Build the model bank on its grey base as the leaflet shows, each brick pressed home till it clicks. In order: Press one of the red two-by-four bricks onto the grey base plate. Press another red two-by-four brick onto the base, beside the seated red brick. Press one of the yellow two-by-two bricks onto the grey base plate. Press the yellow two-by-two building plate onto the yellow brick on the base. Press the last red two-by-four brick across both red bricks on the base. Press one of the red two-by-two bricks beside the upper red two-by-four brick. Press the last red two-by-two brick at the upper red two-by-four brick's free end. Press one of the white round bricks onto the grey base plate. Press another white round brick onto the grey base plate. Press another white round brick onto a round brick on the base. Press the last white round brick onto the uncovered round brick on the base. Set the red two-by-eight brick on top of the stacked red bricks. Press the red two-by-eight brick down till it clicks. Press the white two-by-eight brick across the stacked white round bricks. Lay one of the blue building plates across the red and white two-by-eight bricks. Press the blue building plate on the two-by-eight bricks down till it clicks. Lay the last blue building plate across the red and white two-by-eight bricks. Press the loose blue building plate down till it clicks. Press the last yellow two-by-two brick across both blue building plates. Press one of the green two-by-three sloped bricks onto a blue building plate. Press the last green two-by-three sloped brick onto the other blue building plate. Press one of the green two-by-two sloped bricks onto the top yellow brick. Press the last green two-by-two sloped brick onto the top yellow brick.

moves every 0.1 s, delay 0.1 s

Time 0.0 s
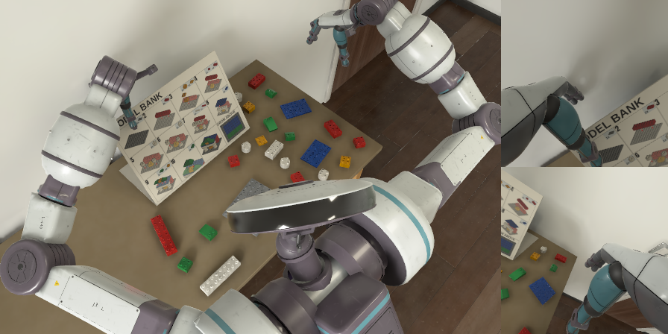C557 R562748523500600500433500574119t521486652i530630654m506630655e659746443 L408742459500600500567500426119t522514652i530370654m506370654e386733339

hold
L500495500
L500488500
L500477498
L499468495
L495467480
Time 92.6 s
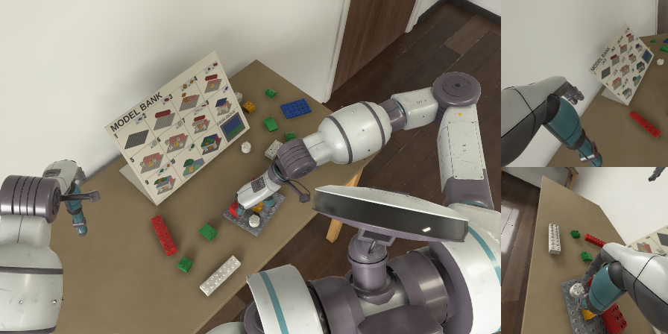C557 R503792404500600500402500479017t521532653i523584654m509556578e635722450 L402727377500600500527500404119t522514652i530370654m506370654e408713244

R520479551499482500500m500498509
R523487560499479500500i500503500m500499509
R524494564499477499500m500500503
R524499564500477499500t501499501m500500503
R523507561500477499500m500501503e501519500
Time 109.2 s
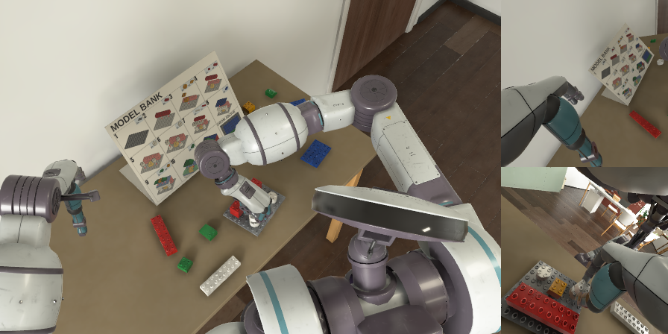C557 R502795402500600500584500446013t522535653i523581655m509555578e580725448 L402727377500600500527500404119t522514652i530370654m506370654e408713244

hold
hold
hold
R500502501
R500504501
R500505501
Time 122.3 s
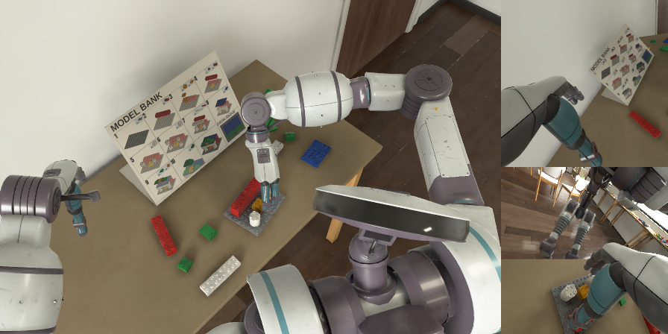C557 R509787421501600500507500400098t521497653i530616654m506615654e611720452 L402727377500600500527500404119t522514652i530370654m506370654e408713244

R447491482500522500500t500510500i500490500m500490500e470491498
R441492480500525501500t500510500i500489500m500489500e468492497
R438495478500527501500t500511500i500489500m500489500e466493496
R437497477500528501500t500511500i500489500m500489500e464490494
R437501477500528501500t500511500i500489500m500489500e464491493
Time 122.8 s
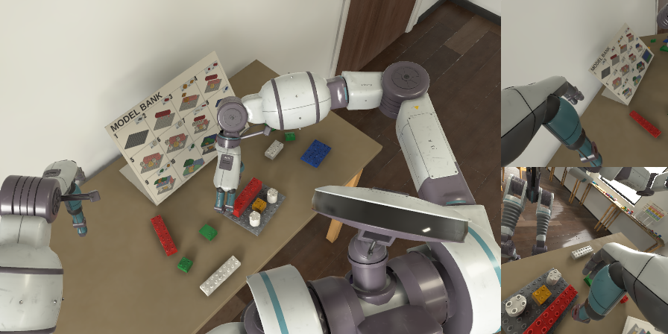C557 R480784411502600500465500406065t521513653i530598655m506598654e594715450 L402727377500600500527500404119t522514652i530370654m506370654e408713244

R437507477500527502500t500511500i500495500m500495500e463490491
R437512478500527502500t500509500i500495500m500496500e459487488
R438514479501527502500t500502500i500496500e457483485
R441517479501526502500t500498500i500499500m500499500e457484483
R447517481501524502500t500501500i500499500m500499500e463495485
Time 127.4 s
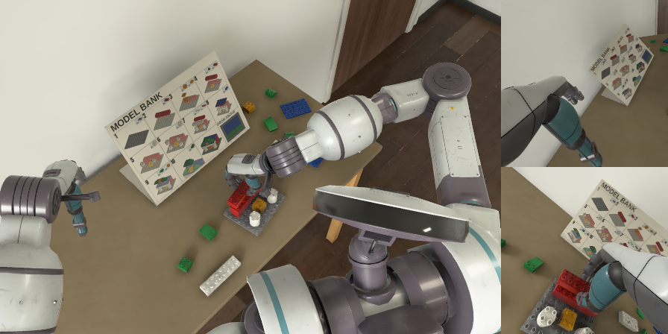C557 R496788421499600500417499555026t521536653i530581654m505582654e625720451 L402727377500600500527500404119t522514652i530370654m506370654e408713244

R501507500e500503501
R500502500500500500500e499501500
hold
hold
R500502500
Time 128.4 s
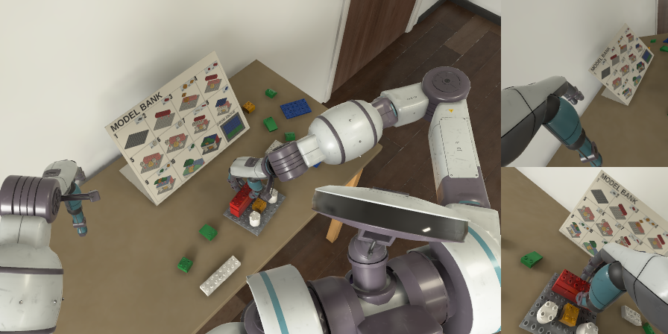C557 R496792422499600500417499556026t521536653i530581654m505582654e626722451 L402727377500600500527500404119t522514652i530370654m506370654e408713244

hold
hold
R500500500
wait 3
Rt501516495i500489497m501495498
Rt500503500i500498500m500499500
Rt500499500i500501500m500501500
hold
Rt500500499i500501500m500501500
Rt500499500m500501500
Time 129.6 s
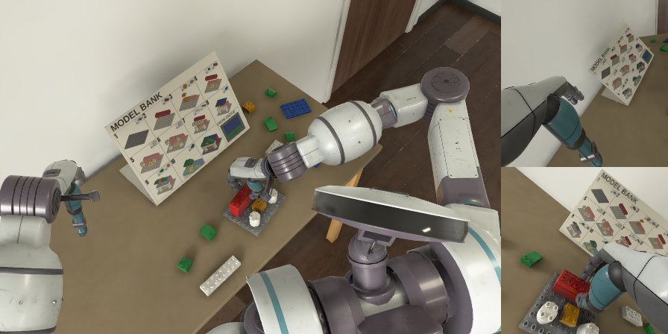C557 R496792422499600500417499556031t521533653i530584655m505584654e625722452 L402727377500600500527500404119t522514652i530370654m506370654e408713244

Rt500498500i500502500m500503500
Rt500498500i500503500
Ri500502500m500501500
Rt500499500
R500498500t500499500
R500493500
R500487500
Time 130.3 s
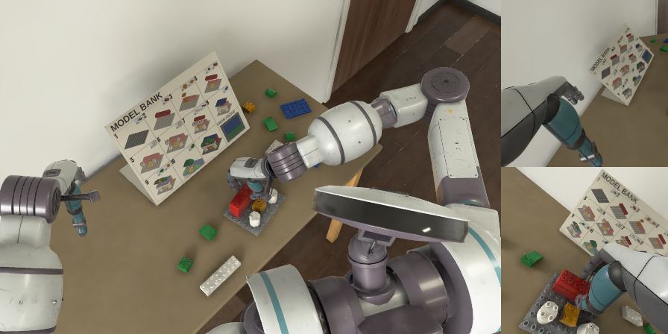C557 R496792422499600500417499556035t521531653i530586655m505586654e625722451 L402727377500600500527500404119t522514652i530370654m506370654e408713244

R500484500
R496486504
R484493512500500499500e488493501
R477501517e480497501
R483507512e486501501
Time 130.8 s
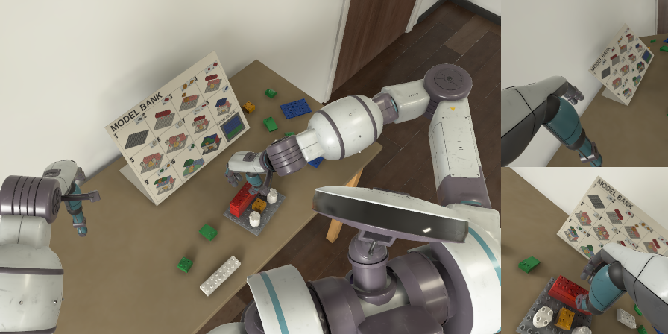C557 R492786425500600500417500556035t521530653i530586655m505586654e622718452 L403727376500600500527500404119t522514652i530370654m506370654e408713244

R494509504
R501509500
R502509499
R501513500t501499501
R500516500t501498501
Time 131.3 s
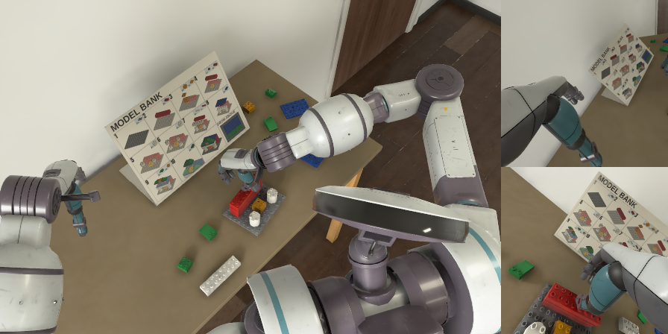C557 R490789426500600500417500556034t521532652i530586655m505586654e620720452 L403727376500600500527500404119t522514652i530370654m506370654e408713244

R500519500t501497502
R501523501t501496502
R501525501
R501528501t502494502
Rt502493502
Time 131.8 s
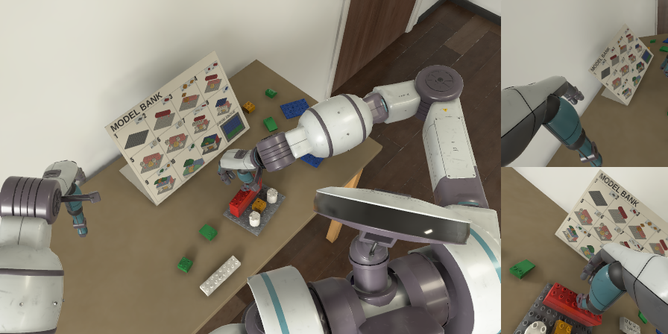C557 R490789426501600499417501556032t520534652i530586655m505586654e620721452 L403727376500600500527500404119t522514652i530370654m506370654e408713244

R501528501t503492503
Rt503492503
Rt504492503
R501527501502500502500
hold
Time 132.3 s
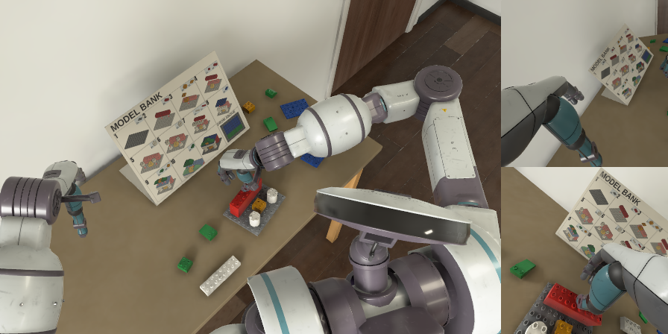C557 R489789426502600498417503556034t520532653i530586655m505586654e619721452 L403727376500600500527500404119t522514652i530370654m506370654e408713244

R502526500t505491502
R502514500e504507500
R502500500t505491503e504498499
R500492499t505490503
R500487497
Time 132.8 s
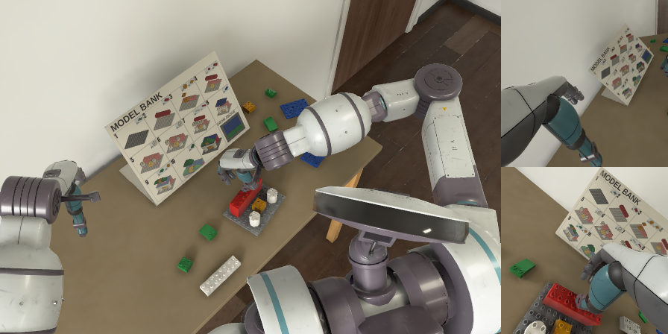C557 R490789427502600498417503556039t524526655i530586655m505586654e620719452 L402727377500600500527500404119t522514652i530370654m506370654e408713244

R499483488t499500499
R497479477501502501500t497507498i500499500m500499500
R494481460501503500500t497504498i500502500m500503500e476485500
R493487448500504500500t498500499i500504500m500505500e464484498
R492494438500504500500e454489497
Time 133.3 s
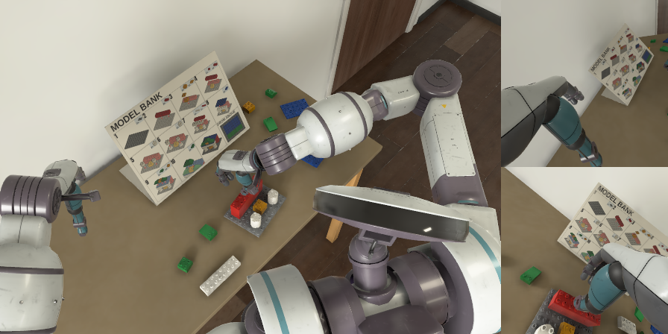C557 R488780415500600500419500558039t522528654i530587655m505587654e612713451 L402727377500600500527500404119t522514652i530370654m506370654e408713244

R492498436500505500500e445494494
R492508436500505499500i500501500e440502493
R492518438500505499500e438508491
R492525441500505499500e437513488
R493527444500504500500e438516484
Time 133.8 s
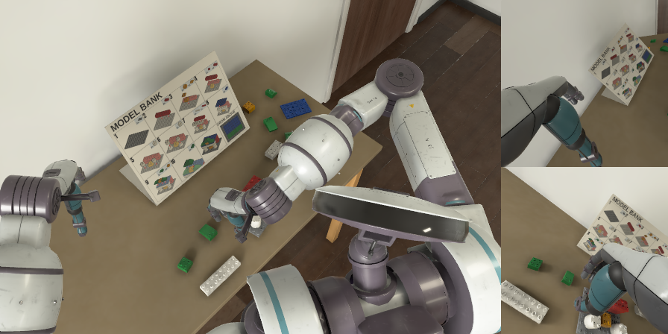C557 R484784384500600500424500565044t522525654i530590655m505590654e582715448 L402727377500600500527500404119t522514652i530370654m506370654e408713244

R494526453500504500500e447523484
R496524462500503500500e459541486
R497519475e475550490
R499517484499501500500e487551493
R499509494500501500500e495532496
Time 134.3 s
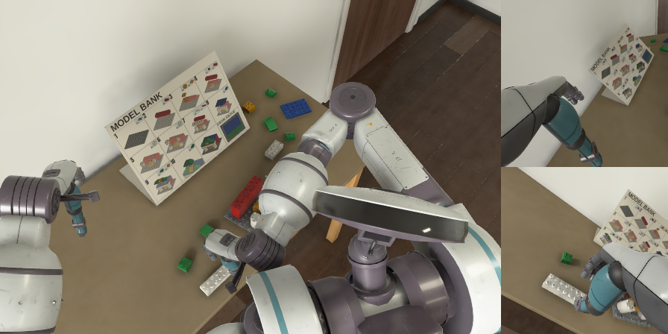C557 R481795364500600500428500569045t522525654i530590655m505591654e564734442 L402727376500600500527500404119t522514652i530370654m506370654e408713244

hold
hold
R500501500
R500501500
hold
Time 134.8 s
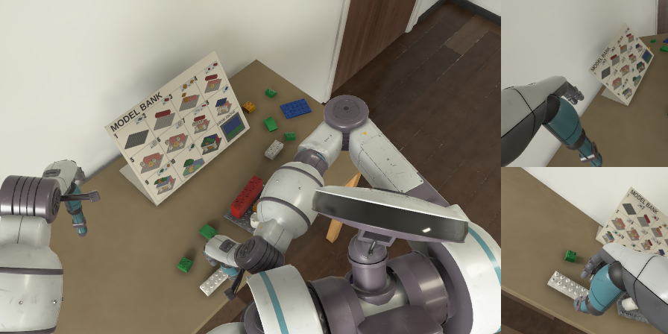C557 R481797363500600500428500570045t522525654i530590655m505591654e564737441 L402727376500600500527500404119t522514652i530370654m506370654e408713244

hold
R497503497e498513498
R494508494e496529495
R493514493e495541491
R494518495t499502500i500498500m500499500e498543490
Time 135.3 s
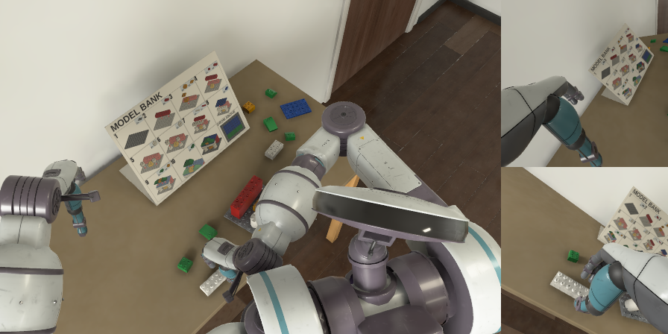C557 R479799361500600500428500570045t522525654i530590655m505591654e563747439 L402727376500600500527500404119t522514652i530370654m506370654e408713244

R496516496t499506500i500495500m500496500e501537492
R499511498t500509500i500492500m500492500e502527493
Rt500511500i500490500m500490500e502515497
R500502500t500505500i500494500m500495500
Rt500502499i500497499m500499500
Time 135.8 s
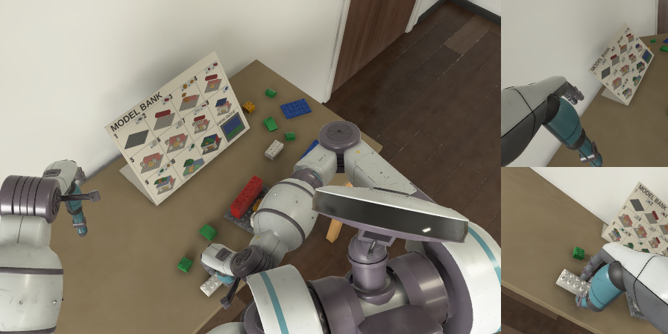C557 R478804360500600500428500570028t521533654i530582655m505582655e563759437 L402727377500600500527500404119t522514652i530370654m506370654e408713244

Rt501513496i500491497m501497498
Rt502525492i500485495m501493497
Rt503530490i499482494m500491497
Rt503528491
R500497500t503528491i499481494
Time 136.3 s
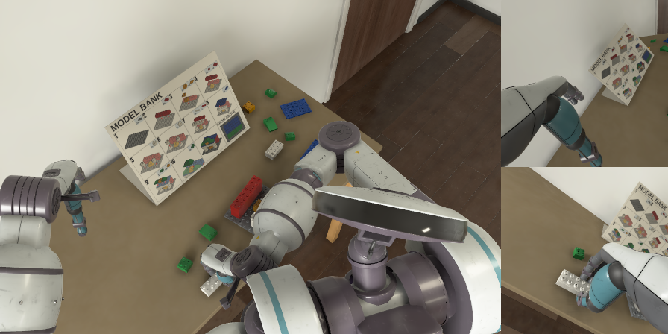C557 R478804360500600500428500570026t521535653i530581654m506582654e563759437 L402727377500600500527500404119t522514652i530370654m506370654e408713244

R500491500m501491497
R501483501
R502473503e500486504
R506467510500499500500e507471510
R514465523500497500500e524444522
